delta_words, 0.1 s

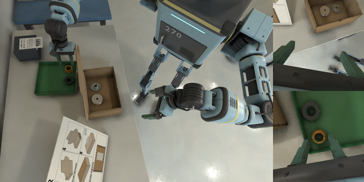R -273 794 543, 3 98 -21, -99 0 -12, 46. L 141 658 274, -54 83 17, 30 0 95, 110. Base. Camera 859, 12 89 45, 99 -13 0

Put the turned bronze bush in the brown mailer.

R right 1 down 31 near 3 tipaway 0 L right 0 B500500500
